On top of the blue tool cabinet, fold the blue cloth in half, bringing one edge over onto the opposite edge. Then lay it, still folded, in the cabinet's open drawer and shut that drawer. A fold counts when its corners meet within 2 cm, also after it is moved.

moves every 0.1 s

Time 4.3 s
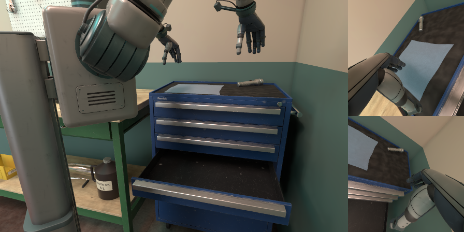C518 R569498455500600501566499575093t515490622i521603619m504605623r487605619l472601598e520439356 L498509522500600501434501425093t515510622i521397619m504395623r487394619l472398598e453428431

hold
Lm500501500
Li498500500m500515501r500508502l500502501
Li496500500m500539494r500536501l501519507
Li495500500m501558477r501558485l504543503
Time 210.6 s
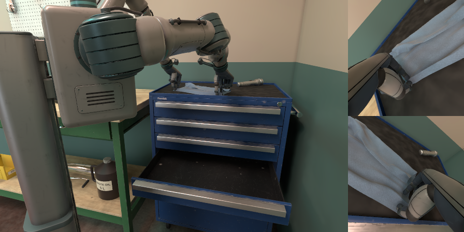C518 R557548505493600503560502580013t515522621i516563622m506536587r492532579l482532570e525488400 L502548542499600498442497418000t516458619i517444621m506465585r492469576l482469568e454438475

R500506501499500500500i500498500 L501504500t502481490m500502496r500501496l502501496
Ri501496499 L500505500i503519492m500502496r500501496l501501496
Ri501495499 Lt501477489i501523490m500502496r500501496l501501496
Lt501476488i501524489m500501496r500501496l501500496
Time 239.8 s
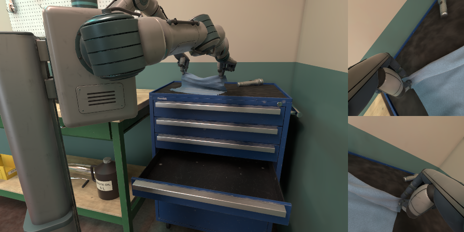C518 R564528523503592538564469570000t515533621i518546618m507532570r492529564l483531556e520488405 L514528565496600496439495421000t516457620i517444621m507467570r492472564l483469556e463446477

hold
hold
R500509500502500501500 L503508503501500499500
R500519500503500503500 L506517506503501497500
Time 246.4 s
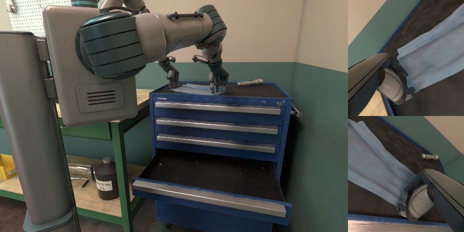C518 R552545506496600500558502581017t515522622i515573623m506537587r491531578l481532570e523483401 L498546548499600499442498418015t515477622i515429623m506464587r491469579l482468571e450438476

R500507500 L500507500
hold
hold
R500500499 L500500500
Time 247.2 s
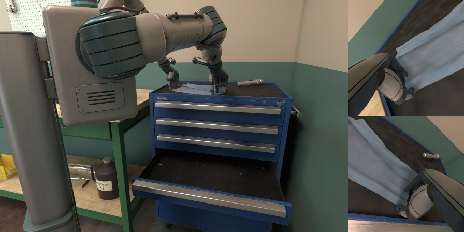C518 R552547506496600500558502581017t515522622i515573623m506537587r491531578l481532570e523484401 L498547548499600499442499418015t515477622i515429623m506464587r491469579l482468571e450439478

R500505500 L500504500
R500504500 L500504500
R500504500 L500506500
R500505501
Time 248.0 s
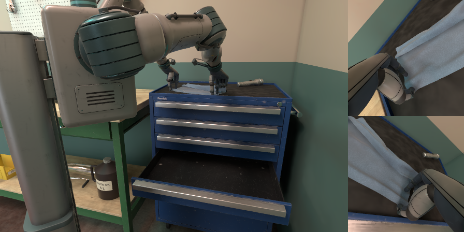C518 R552548506496600501558501581017t515522622i515573623m506537587r491531578l481532570e523484401 L498548548499600499442499418015t515476622i515429623m506464587r491469579l482468571e450439479

hold
Ri499498500 Lt501500500
Rt501508499i501494500m500499499r500500498l501500500 Li501499500
Rt502520495i502483498m500498496r500499496l501500497
Rt503530489i504471493l502499496 Lt500496500i500503500
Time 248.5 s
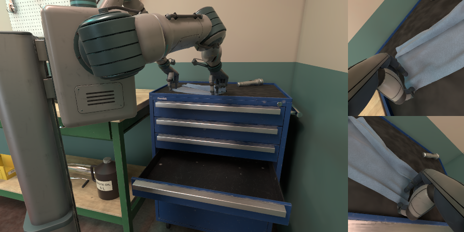C518 R552548506497600501558501581008t516529621i516569622m506536585r491531577l482532569e523485401 L498548548499600500442499418015t515476622i515428623m506464587r491469579l482468571e450439479

Rt503525490i504473492m500498496r500499496 Li500502500
Rt502516493i503482493m500498496r500499496l502500496 Li500502500
Rm500498496r500499496l502500496 Lt500496500i500504500
R500505501t501515494i502484494m500499496r500499496 Lt500496500
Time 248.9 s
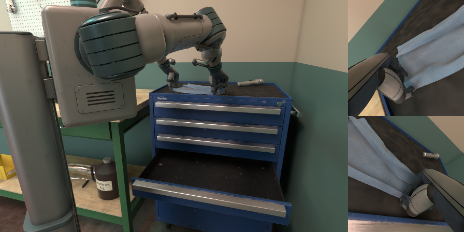C518 R552548506496600501558501581000t517542617i517556620m506533580r492530573l483531564e523485401 L498548548499600500442499418011t515473622i515429623m506464587r491469579l482468571e450439479

R500505501500500500500i503483494m500499496r500499496l501499496 L500505501i500505500
Rt501516493i503481493m501499496r500499496l500499496 Lt501496500i501506499
R501506501t501517492i503480492m501499496r500499496 L501506501i501506499
Rt500517492m500499496r500499496l500500498 Lt501496500
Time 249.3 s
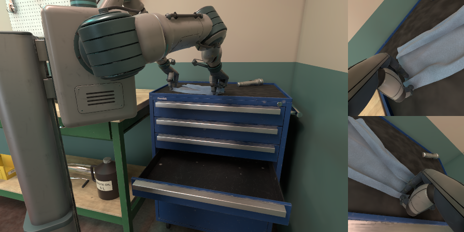C518 R552548506497600502559500581000t518542618i522556621m507532576r492529569l483530559e523484401 L498548548499600499442499418005t514470622i515436622m506464587r491469579l482468571e450439479

Rt501518492i499480492m500499496r500500496l500501498 Lt501501500i500499500
Rt502521491i502476489m500500497r500500496
Rt504522491i504475489m500500497 L501506501
R502507501t504524490i505474488m500501498r500500497
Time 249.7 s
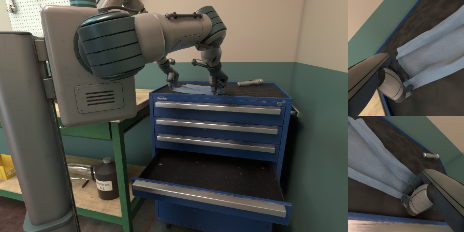C518 R551548506497600502558500581000t515544618i517557621m507532572r492529565l483531557e523484401 L498548548499600499442499418004t515470621i516437622m506464587r491469579l482468571e450439479

R501506501m500501498 Li499493501
Rt504523489 L501505501t501490497i501504499m500501498r500501497l501500499
Ri505472487 Lt503480493i503516496m500502496r500501496l501501496
L501506501t503473488i504525491m500502496l502501496
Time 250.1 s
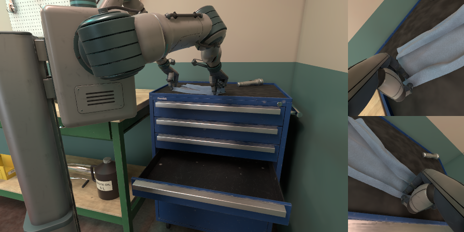C518 R552548506497600502559500581000t515545619i517558622m507533570r492529565l483531557e523484401 L498548548499600499442499418000t516462619i517440621m506465585r491469577l482468569e450439479

Ri505471487 Lm500502496r500501496l502501496
L500505500t502483492i503518493m501502496r500501496l502500496
Lm501502496r500501496l501501496
L500506500t502483492m500501496r500501496l501501496
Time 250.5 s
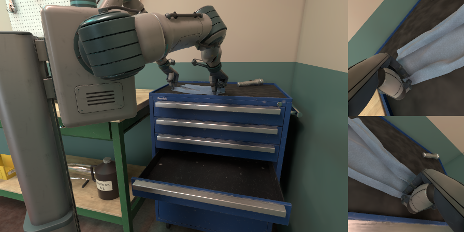C518 R552548506497600502559500581000t515546619i517559622m507533570r492529565l483531557e523484401 L498548548499600500442499418000t517458618i521444621m507467581r491470573l483469563e449439479

R500506501 Lt501482491i499519492m500501496r500501496l501501496
R500506501500500500500 L501506500t501481491m500501496r500501496
Li498519492m500501496r500501496l500500498
Lt502477490i500523490m500501496r500501496l500499498
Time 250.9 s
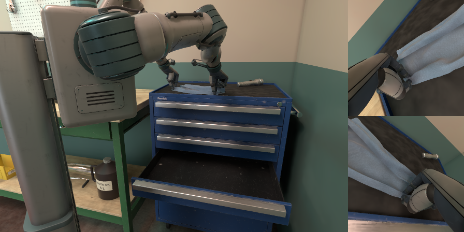C518 R551548506497600503559499581000t515546619i517559622m507533570r492529565l483531557e524484401 L498548547500600500442499418000t517458618i521445621m507468577r492472569l484470559e449439479

R501506501 L500506501499500500500t502476489i501524489m500501496r500500496
Lt503475489i503525488m500501496r500500496l500499499
Lt504474488i504527487
Lm501500497r500500497
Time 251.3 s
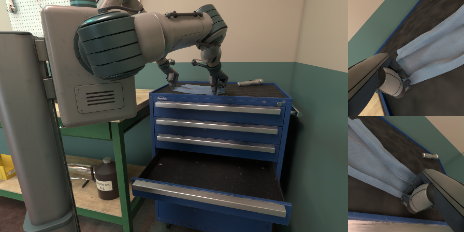C518 R552548506497600503559499581000t515546619i517559622m507533570r492529565l483531557e524484401 L498548547500600500442500419000t515456619i517442621m506468573r492472566l483469557e448439480

Lm501500497
Ll501500500
Lm500500497r500499498
L501507501
R500505501 L501505501
R500496501500500501500 L500496500
R500485500500499502500 L499485498
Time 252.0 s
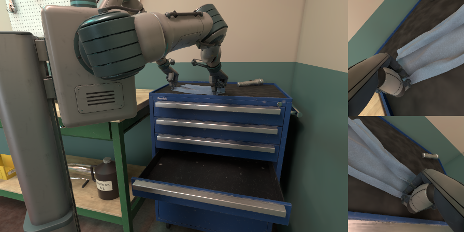C518 R551548506497600503559500581000t515546619i517559622m507533570r492529565l483531557e524483400 L498548547500600499442499419000t515455620i517441622m507467570r492471564l483469556e449439479

R500471498501499503500 L498472496
R498462495502500503500 L496463492500501501500
R498460493502499502500 L494460488496500503500
R498460493503497502500e508484485 L493460486492498506500
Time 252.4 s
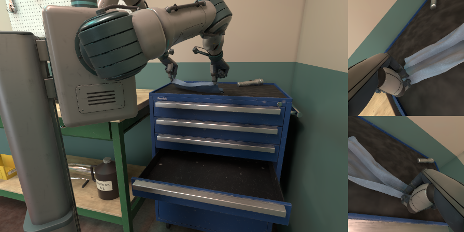C518 R551533504493600505558500582000t515546619i517559622m507533570r492529565l483531557e525475396 L496533544498600497442496419000t515455620i517441622m507467570r492471564l483469556e449432467

R498462492503495502500 L493462483488497509500
R497461490503494502500 L492461479486497510500
R496459489503494502500 L489459477485497511500
R494458489503495502500 L487459476485496511500
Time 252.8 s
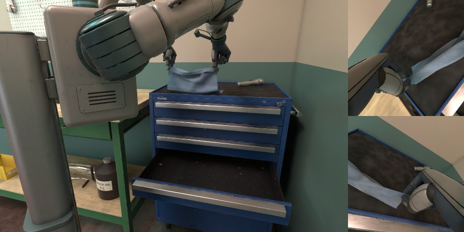C518 R549516500490599509551498586000t515546619i517559622m507533570r492529565l483531557e529468388 L492516534486596477447473419000t515455620i517441622m507467570r492471564l483469556e454430453

R494459489503495502500e505488483 L488459477485496511500
R496459489504494502500e506490483 L489459477484497511500
R497461489504494502500e504491484 L489460477484497511500
R496463488503495502500e503492486 L489463477484497511500
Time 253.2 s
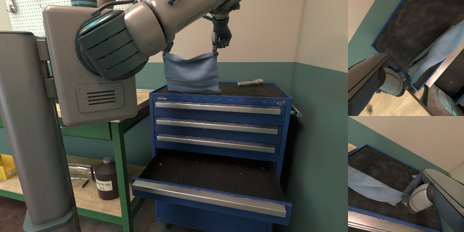C518 R547498495486598513544494590000t515546619i517559622m507533570r492529565l483531557e531463381 L487498523474586456458449425000t515455620i517441622m507467570r492471564l483469556e453429450

R494469487502495501500 L488470476486497511500
R494477486502495501500 L488477476488498511500
R494484484501495501500 L490484475489498511500
R494488483500496501500 L491490475490499510500e503501494
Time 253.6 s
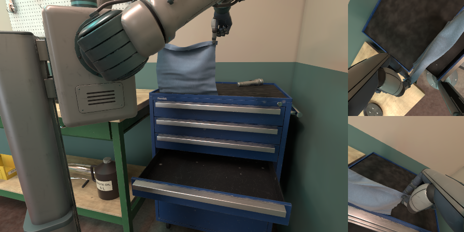C518 R545487489484598515537492593000t515546619i517559622m507533570r492529565l483531557e533460375 L482487512465572440470431435000t515455620i517441622m507467570r492471564l483469556e452428449

R493493483500496500500 L491494475491499510500
R493495483500496500500 L491496476492499510500
R495495487500497500500 L493497481494500507500
R496497492 L495498488496500505500
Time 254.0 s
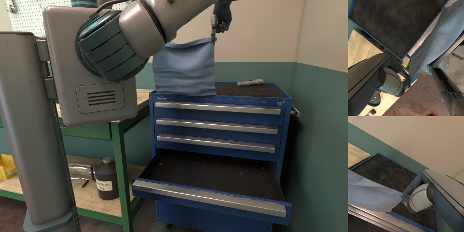C518 R542484482483597515532492594000t515546619i517559622m507533570r492529565l483531557e535458368 L478484501457560432479421443000t515455620i517441622m507467570r492471564l483469556e453428445

R498499496499499500500 L497500495
hold
L500501501499500500500
L501500500
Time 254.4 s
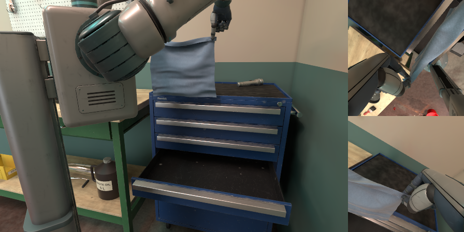C518 R542484481483598514532492595000t515546619i517559622m507533570r492529565l483531557e535458367 L478484500456557431481419445000t515455620i517441622m507467570r492471564l483469556e453428445

hold
hold
hold
hold
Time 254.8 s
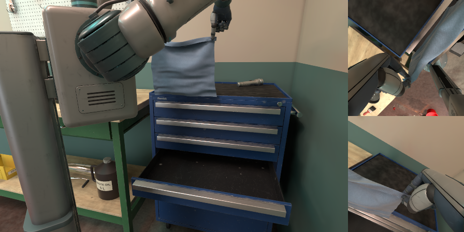C518 R542484481483598514532492595000t515546619i517559622m507533570r492529565l483531557e535458367 L478484500456557430481419445000t514455620i517441622m507467570r492471564l483469556e453428445

hold
hold
hold
R501509505502501500500 L500509505501497498500
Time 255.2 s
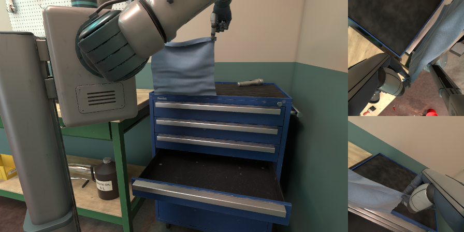C518 R542484481483598514532492595000t515546619i517559622m507533570r492529565l483531557e535458367 L478484500456557430481419445000t514455620i517441622m507467570r492471564l483469556e453428445

R502519510504502500500 L502517510502494497500
R505524517504502499500 L504522517503493495500
R508523522505502498500e504512511 L506522522505493493500
R509519526506502498500e502513515 L507517526509495491500
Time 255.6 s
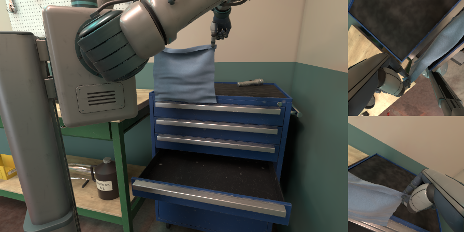C518 R544493488485597520534486593000t515546619i517559622m507533570r492529565l483531557e536462370 L480493506467563430481423439000t514455620i517441622m507467570r492471564l483469556e454429449

R508512527507503498500e499511518 L508510527514497490500
R510508527507503497500 L510505527516498490500
R511506527506502497500 L510503527515499490500l500500501
R511506527506503498500 L512505529514500491500
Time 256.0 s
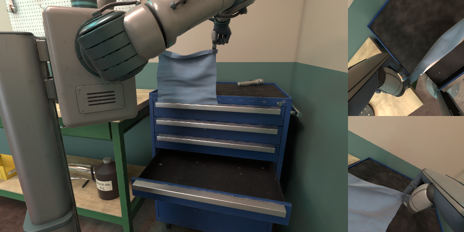C518 R548497500488595529537477590000t515546619i517559622m507533570r492529565l483531557e535466379 L484497519479580444474440424000t514455620i517442622m507467570r492471564l483469556e454429449

R511507526505504498500 L513507530514501492500
R511507523504504498500 L514507530513502493500
R510507521504505498500 L515508530513502494500
R510507519503506498500 L516509530513503495500
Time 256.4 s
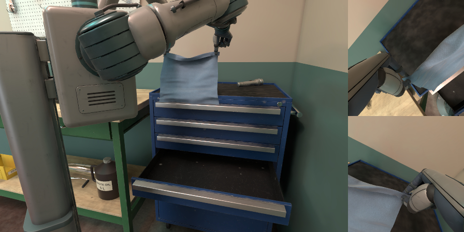C518 R552500511492593536541470586000t515546619i517559622m507533570r492529565l483531557e531470387 L489500533486591460467458415000t514455620i517442622m507467570r492471564l483469556e456431452

R511506519503506498500 L517509530512503495500
R512506518503505498500 L518509530512503495500
R512505516503505499500 L518509529512503495500
R511502512504506499500 L518507525509505496500
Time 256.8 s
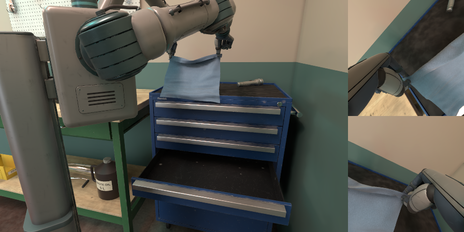C518 R557502519497592540547466581000t515546619i517559622m507533570r492529565l483531557e525475396 L496505547490597477461475411000t514455620i517442622m507467570r492471564l483469556e459434458

R509500509504507499500 L518504521506506497500
R509499506503506498500 L519503518504507498500e507509516
R508498505503506498500 L519503517503507498500
R509498504504507499500 L520503518503507498500
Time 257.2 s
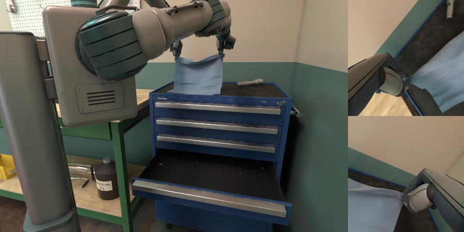C518 R561502522503589545554461575000t515546619i517559622m507533570r492529565l483531557e522475399 L504506556491598485452482414000t514455620i517442622m507467570r492471564l483469556e462437465

R509497504504507499500 L520503518503508498500
R509498504503506499500 L519503517502508498500
R508499504503506499500 L518504516502507498500
R506508503501505499500 L514507512501505499500
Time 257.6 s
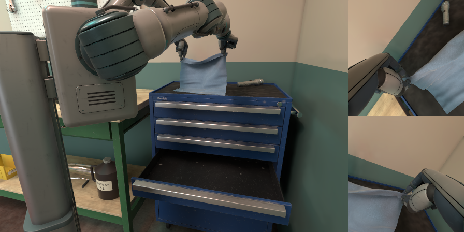C518 R565501524508587549560457567000t515546619i517559622m507533570r492529565l483531557e520476402 L512508564492599489442486420000t514455620i517442622m507467570r492471564l483469556e462443474

R504518502500503500500 L508511507499503500500
R502526501498502501500 L503513503498501501500
R501528500e502513503 L500516501497501502500
R500528500498500501500e503514502 L499518501
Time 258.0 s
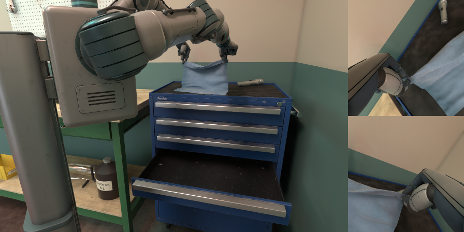C518 R566510525509588547563458565000t515546619i517559622m507533570r492529565l483531557e519480403 L513513566490599487440483422000t514455620i517442622m507467570r492471564l483469556e464447479

R500528500 L499520500
R499524500499500501500 L499517500
R499518500499500501500 L499513500
R499510500499500501500 L499508500
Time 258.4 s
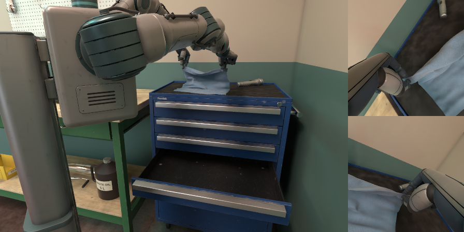C518 R566521525508589545563461566000t515546619i517559622m507533570r492529565l483531557e519484404 L513521566489598486440482422000t514455620i517442622m507467570r492471564l483469556e464449480

L500503499
hold
hold
hold
